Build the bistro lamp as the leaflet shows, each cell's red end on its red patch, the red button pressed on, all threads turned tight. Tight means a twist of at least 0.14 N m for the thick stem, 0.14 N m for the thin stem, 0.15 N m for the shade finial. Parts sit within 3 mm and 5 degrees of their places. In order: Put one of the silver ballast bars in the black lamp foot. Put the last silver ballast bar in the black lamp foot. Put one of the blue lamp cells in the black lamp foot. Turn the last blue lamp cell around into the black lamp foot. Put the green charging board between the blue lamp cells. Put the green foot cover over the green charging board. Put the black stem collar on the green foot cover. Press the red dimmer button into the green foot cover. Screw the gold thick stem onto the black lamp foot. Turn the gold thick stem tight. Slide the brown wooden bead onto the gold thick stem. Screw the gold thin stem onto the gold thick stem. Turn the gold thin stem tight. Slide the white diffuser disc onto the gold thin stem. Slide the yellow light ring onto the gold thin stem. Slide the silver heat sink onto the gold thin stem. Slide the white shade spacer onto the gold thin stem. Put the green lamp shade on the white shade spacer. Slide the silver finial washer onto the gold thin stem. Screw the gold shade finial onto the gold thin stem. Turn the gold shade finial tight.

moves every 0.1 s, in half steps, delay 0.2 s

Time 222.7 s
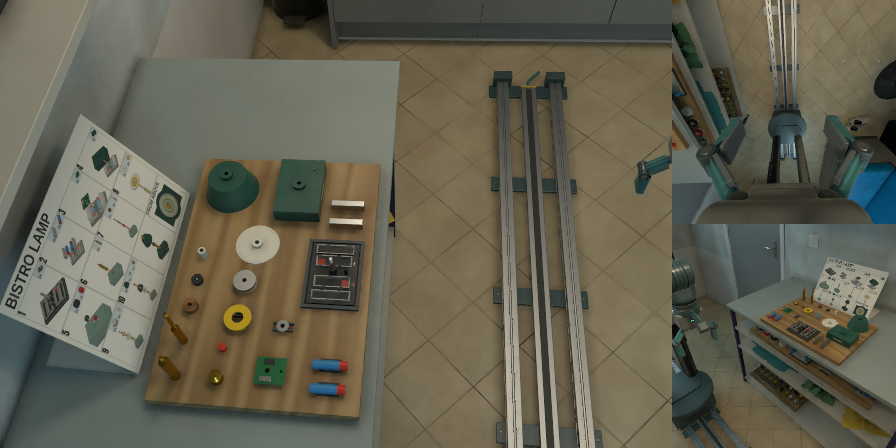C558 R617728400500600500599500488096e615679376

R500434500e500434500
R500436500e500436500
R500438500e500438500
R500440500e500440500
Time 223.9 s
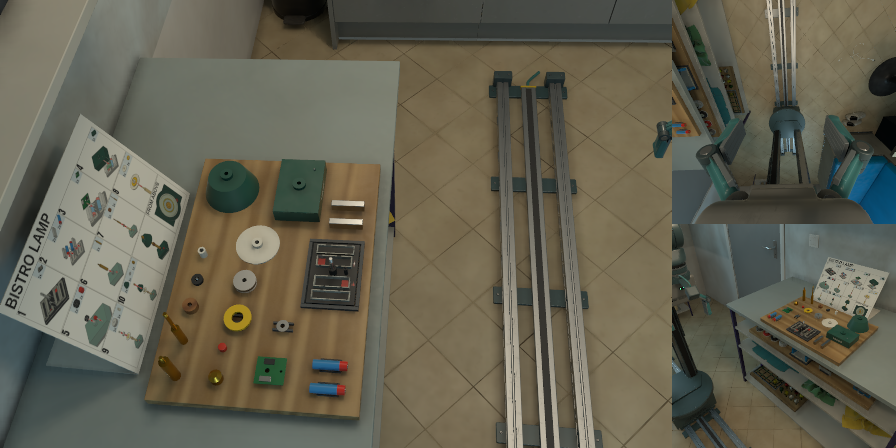C558 R617705400500600500599500488096e615657376

B521500500
B537501500
B549501500
B554500500
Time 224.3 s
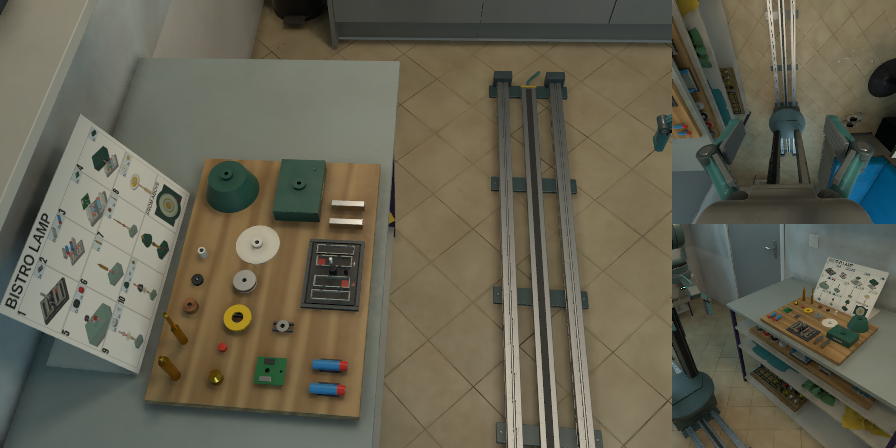C558 R618704404500600500599500488096e615656379

B550501500
B539501500
B522500500
hold
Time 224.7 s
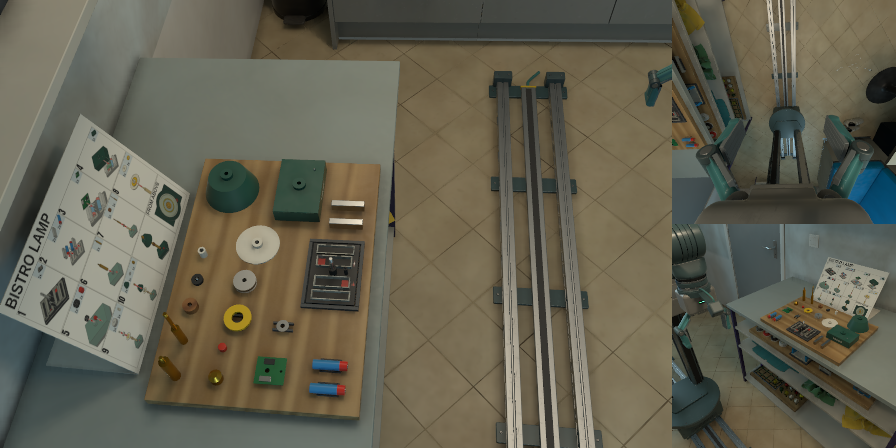C558 R620705427500600500599500488096e617656401

hold
hold
hold
hold
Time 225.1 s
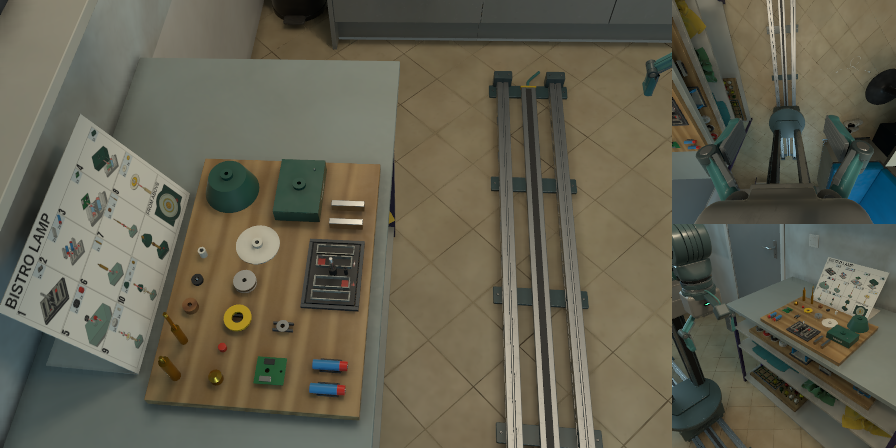C558 R620705429500600500599500488096e618656407

hold
hold
hold
R476506500500500500484
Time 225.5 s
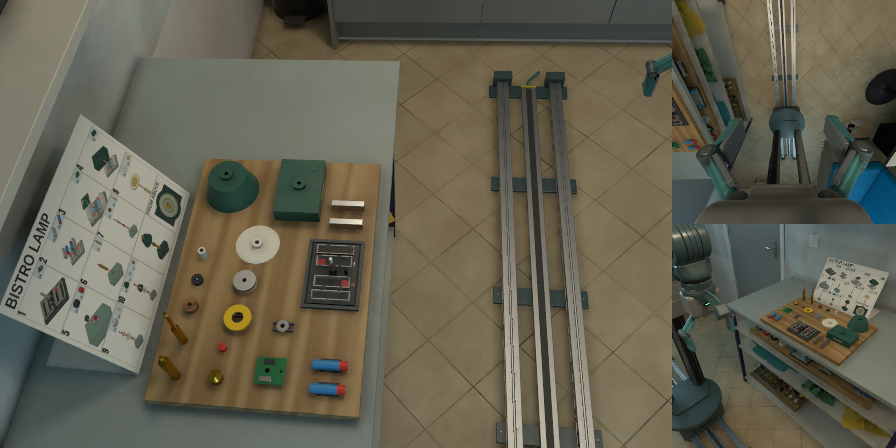C558 R621705430500600500599500488096e618656406

R447514500
R405524500
R374532500
R352536500
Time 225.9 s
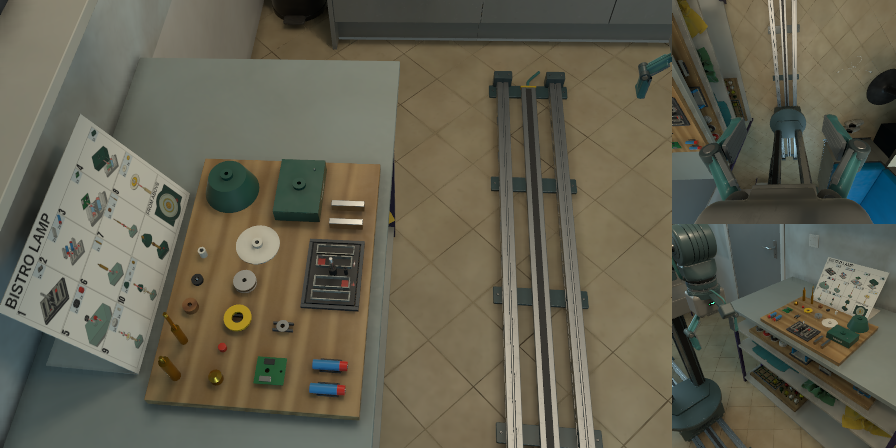C558 R616706430500600500599500487089e615657406

R342538499
R337538500
R335538500
R335536500
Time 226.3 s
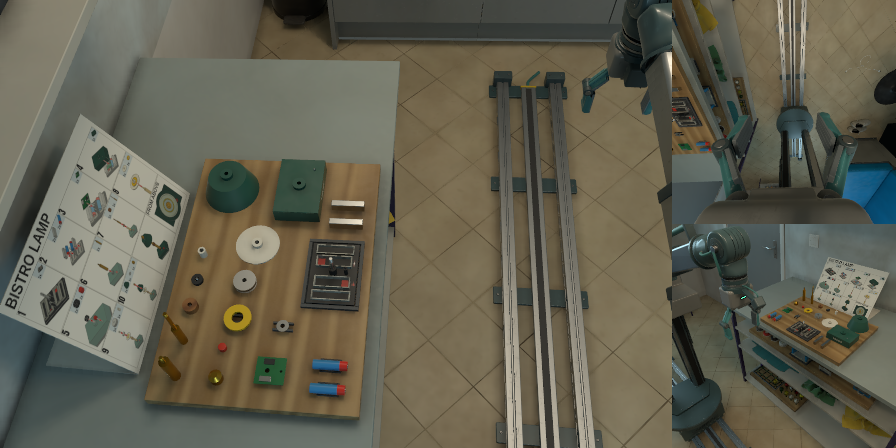C558 R593712430500600500599500488080e597662406

R335538500
R336540498
R336540498501498502500
R336542498
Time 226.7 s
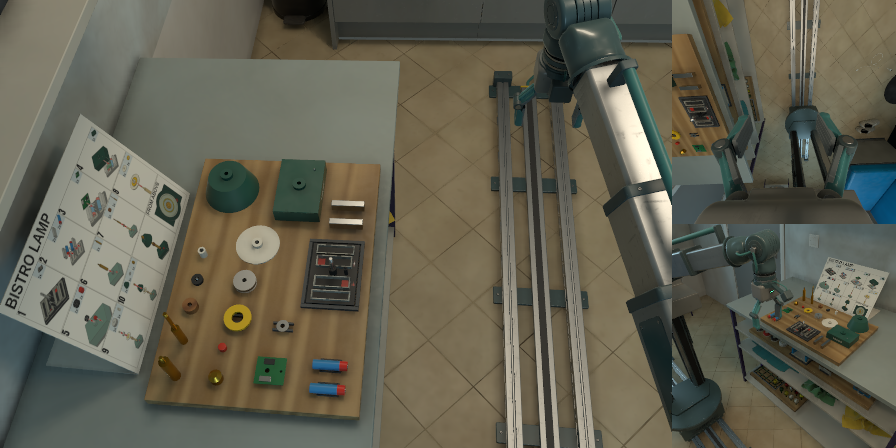C558 R567718430501600500599499487080e575667406

R337544500
R339548499
R339550499
R341556498
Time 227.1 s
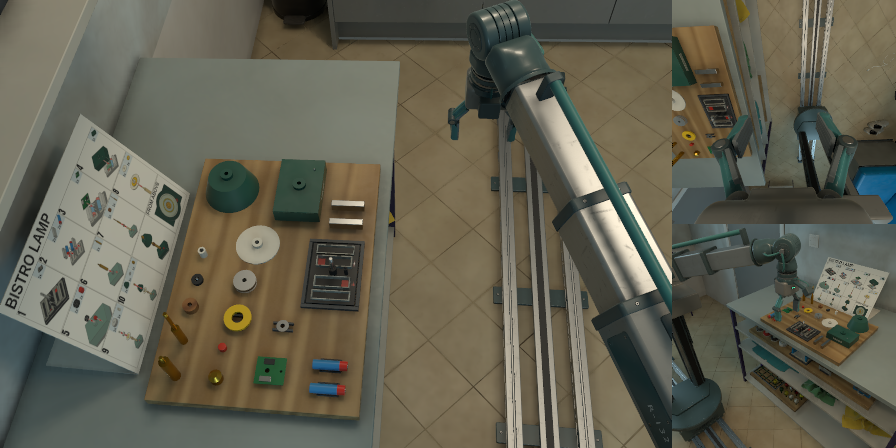C558 R541725430501600500599500488080e552672407

R342558499
R346566499
R349574499
R356586499498498501500
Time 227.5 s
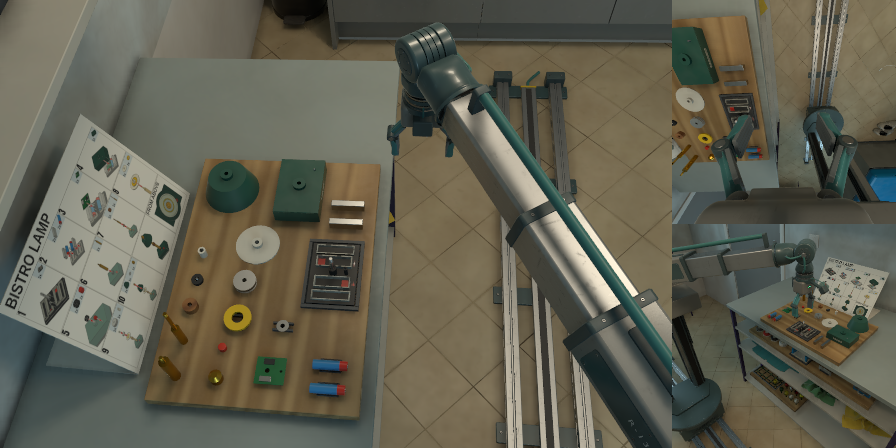C558 R516733430500600500599500488080e530679408

R366598500
R385614499
R408624500
R438616499
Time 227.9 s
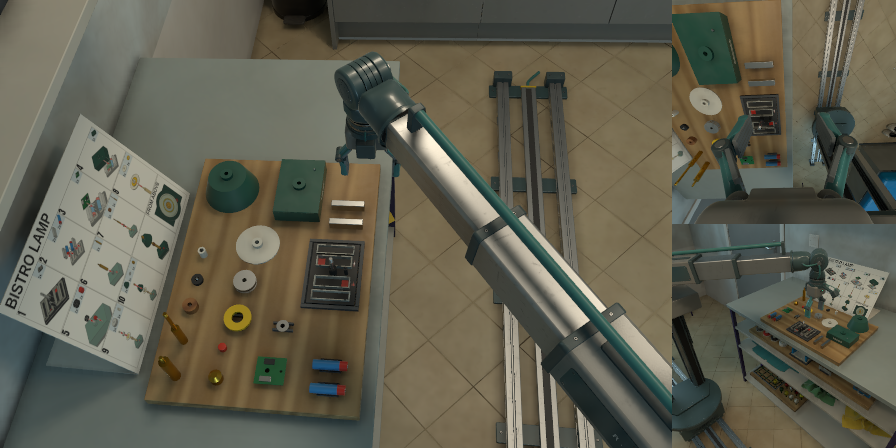C558 R494747430501600500599499489080e509691409

R467598498
R487564499
hold
hold
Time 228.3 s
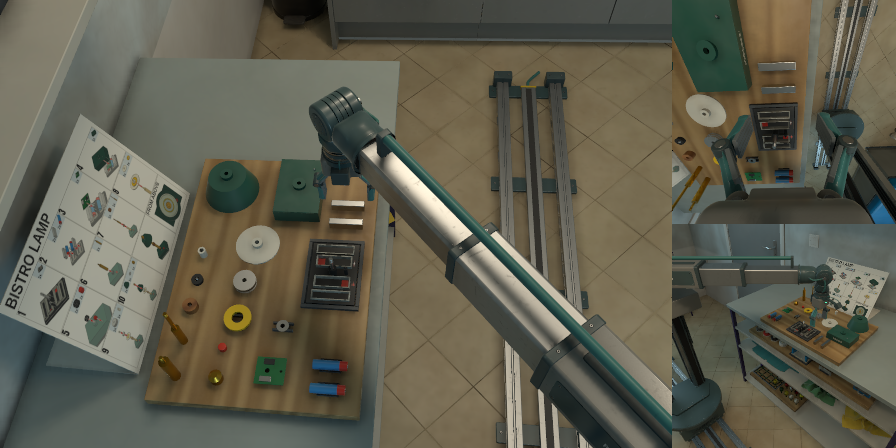C558 R484765430500600500599500489080e498707410

R500504500
hold
hold
hold
R498518504
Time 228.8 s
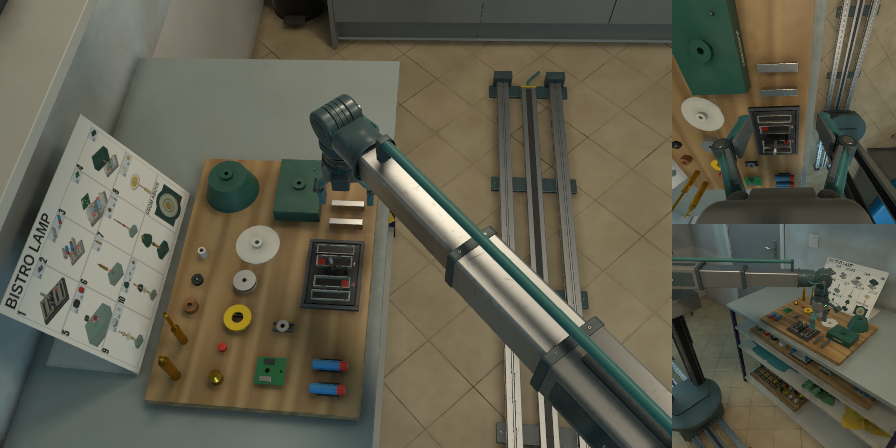C558 R484768430500600500599500489080e498710410

R493538507
R490570510
R488590511
R490590507
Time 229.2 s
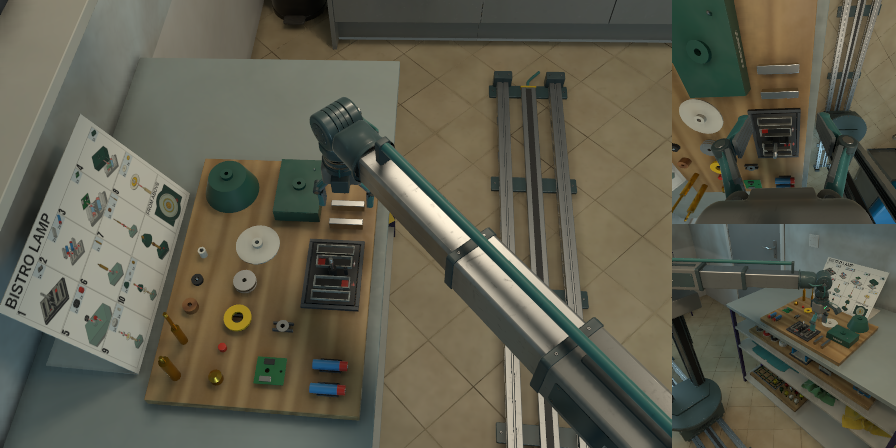C558 R483771431500600500599500489080e498712410

R493574505
R498548501
R500526500
hold
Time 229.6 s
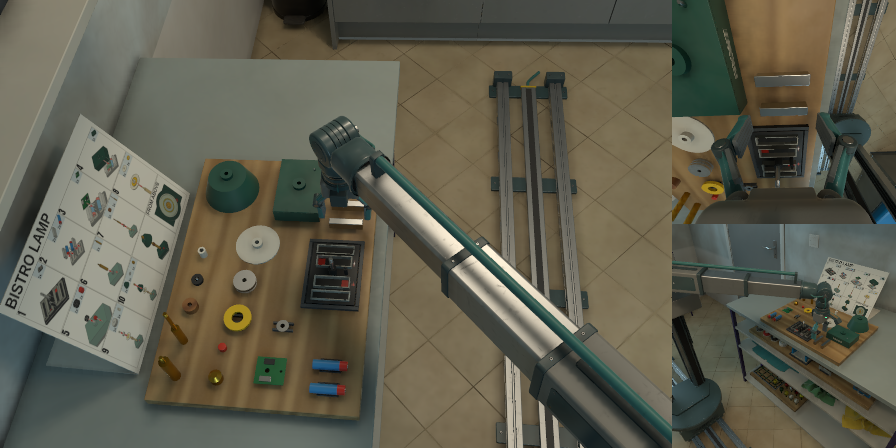C558 R482784432500600500599500489080e496724412

hold
hold
hold
R500514500
R500526500
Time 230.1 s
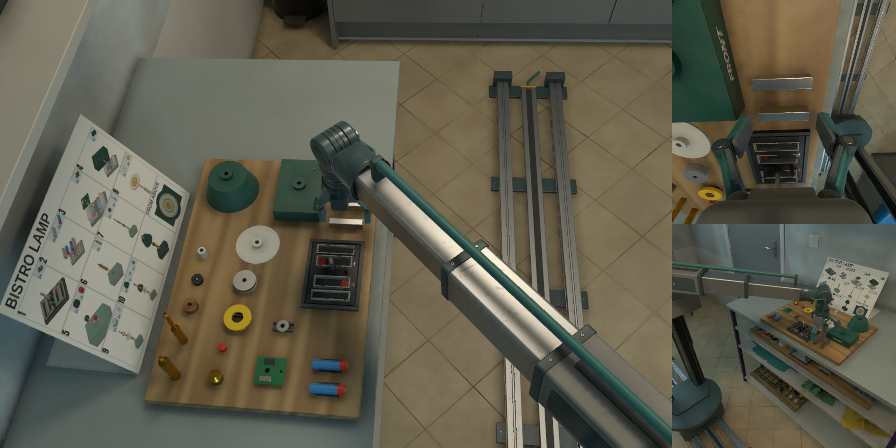C558 R482786432500600500599500489080e496727412

R500530500
R500522500
R500512500
R500506500
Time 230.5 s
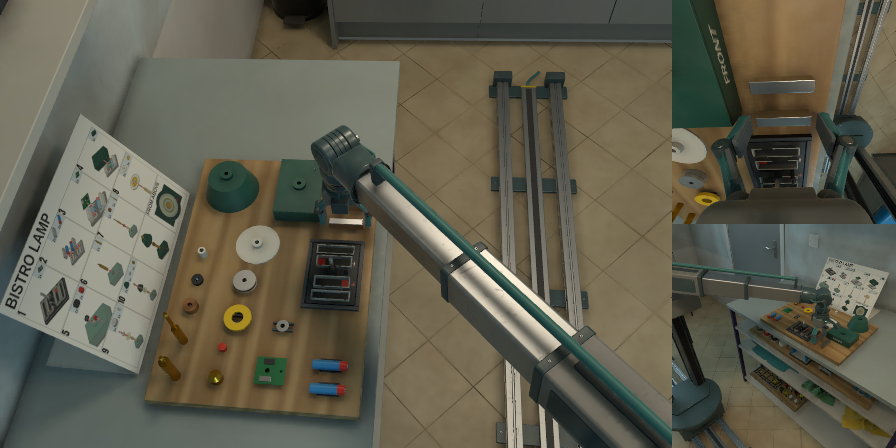C558 R482790432500600500599500489080e496729412

hold
R500502500500500500479
hold
hold
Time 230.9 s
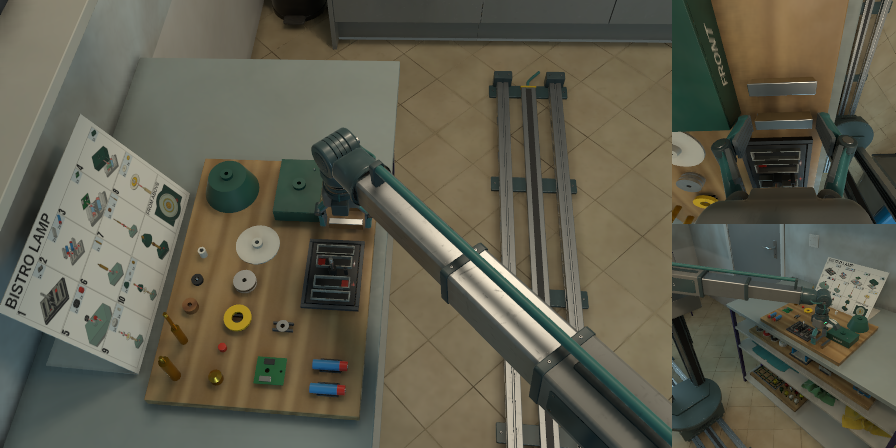C558 R482791432500600500599500489080e496731412

hold
hold
hold
hold
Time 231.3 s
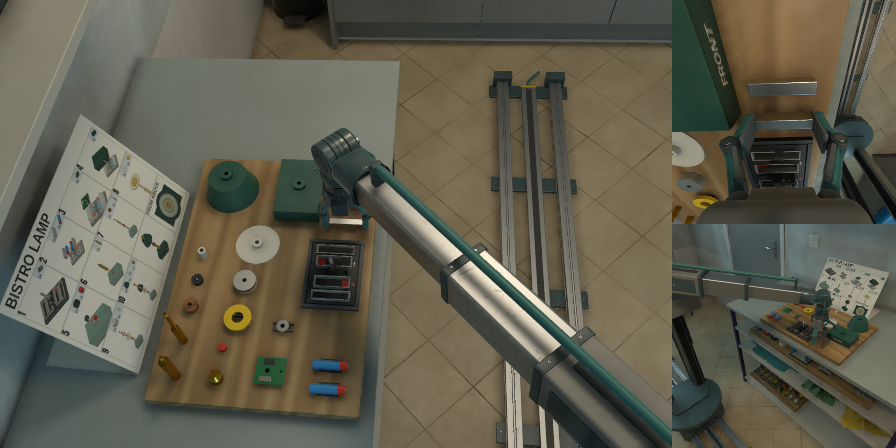C558 R482791432500600500599500489069e496731412

hold
R500492500
R501480497
R494454480
R485436457
R473440426
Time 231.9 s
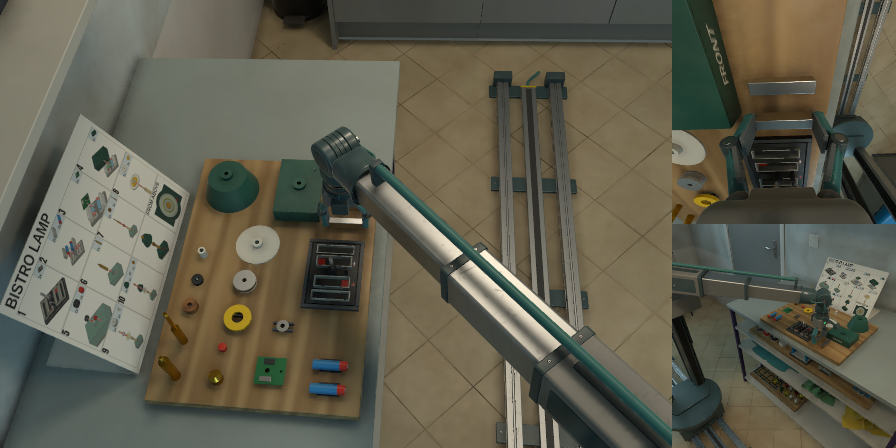C558 R482790432500600500599500489069e496730412

R467464406
R472502420
R482526449
R492530478
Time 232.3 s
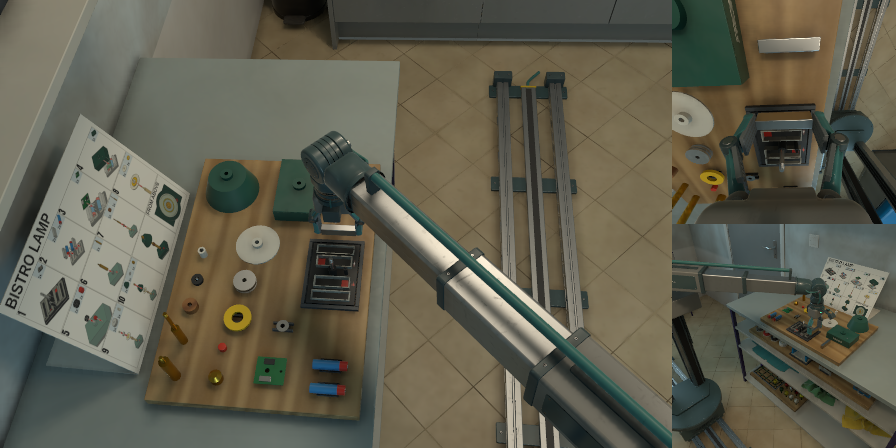C558 R478782421500600500599500489069e494723403

R498522494
hold
hold
hold
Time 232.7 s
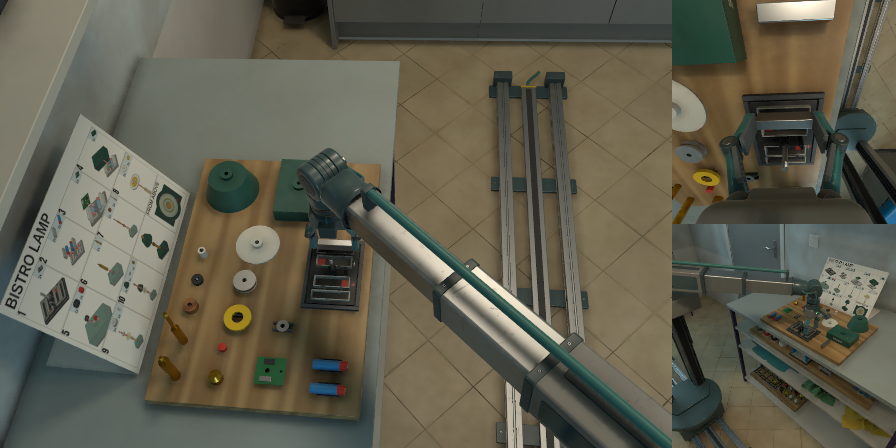C558 R476786416500600500599500489069e492726397

hold
R500500500
R500502500
R500506500
R500510500
R500510500
R500512500
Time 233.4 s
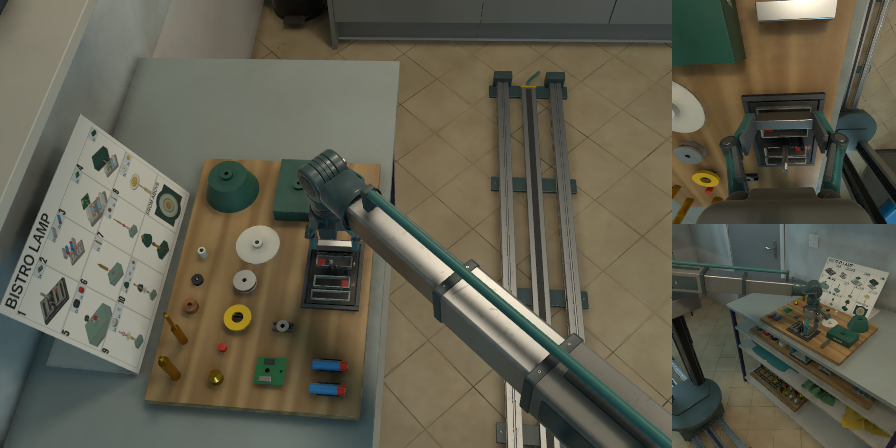C558 R476786416500600500599500489069e492727397

R500510500
R500508500
R500506500500500500512
hold
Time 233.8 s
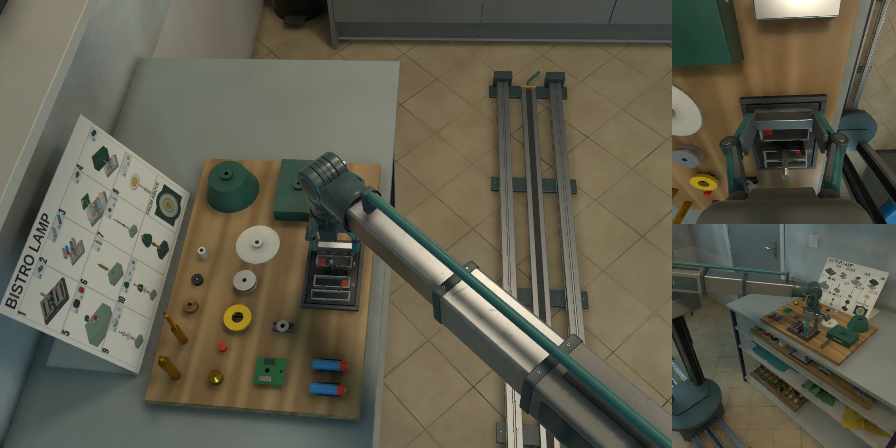C558 R476788416500600500599500489069e492728397

hold
hold
hold
hold
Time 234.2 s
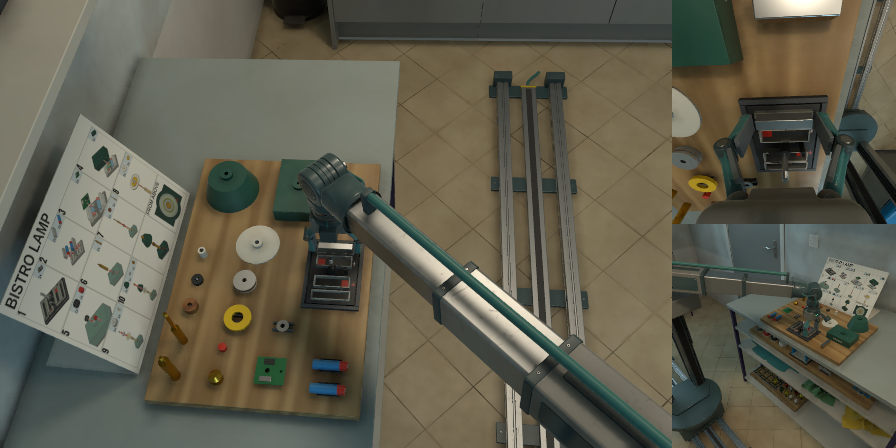C558 R476789416500600500599500489081e492729397

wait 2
R500480500
R501460504
R505442525
R513440554
R523454591
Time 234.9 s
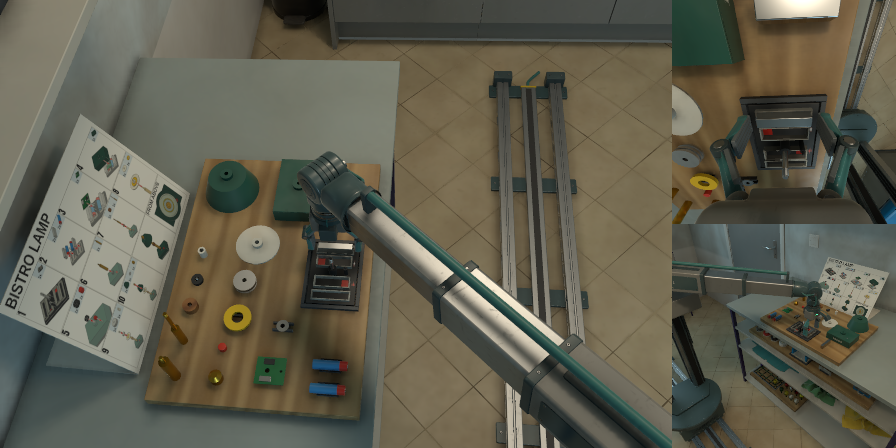C558 R476787416500600500599500489081e492727397

R529474616
R531500622
R528526612
R519544577
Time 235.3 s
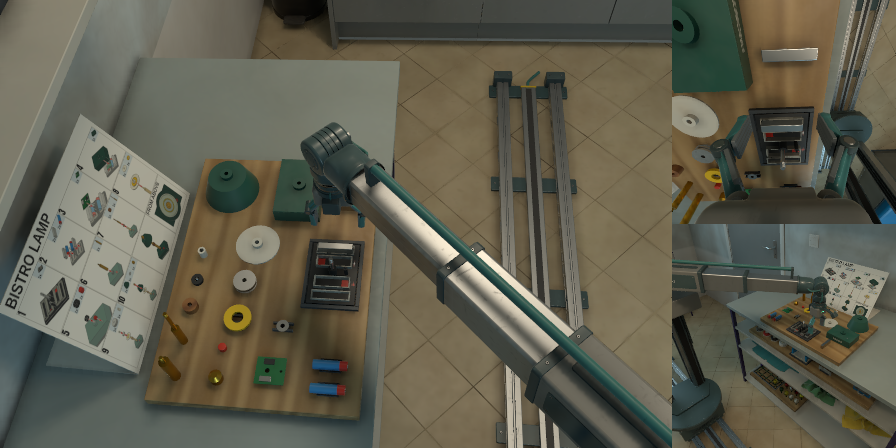C558 R479779428500600500599500489081e494720408

R511548544
R502536518
R502522506
hold
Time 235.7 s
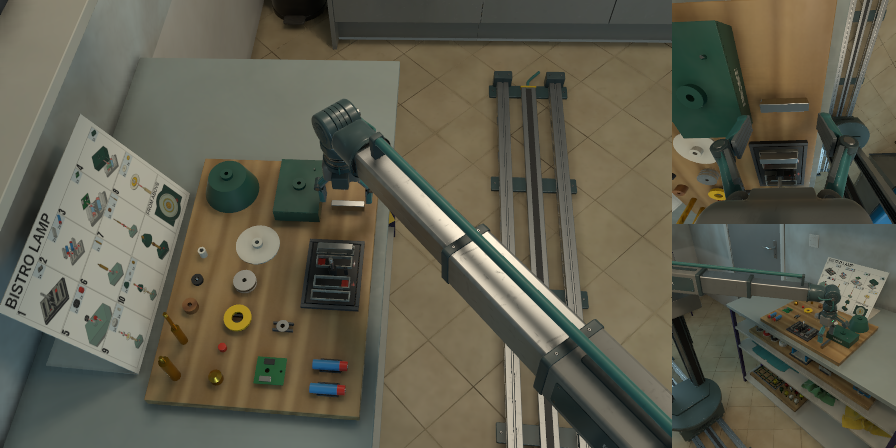C558 R483784442500600499599500489081e496725422

hold
hold
hold
R500514500
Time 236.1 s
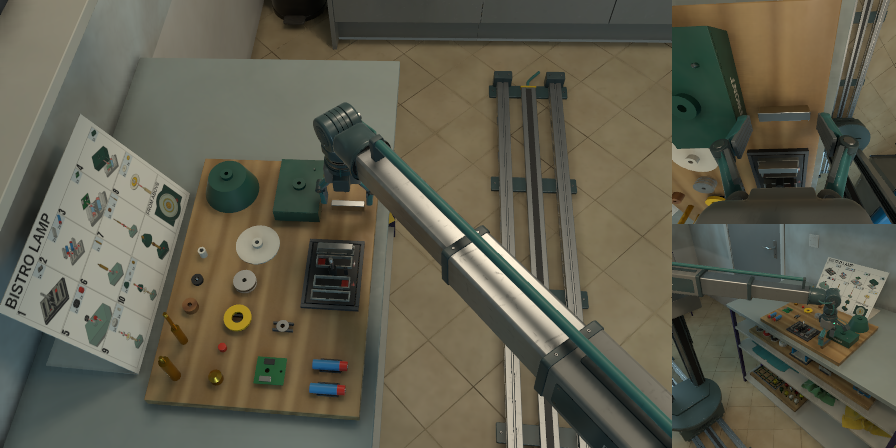C558 R483787443500600500599500489081e497727422

R500526500
R500530500
R500524500
hold
hold
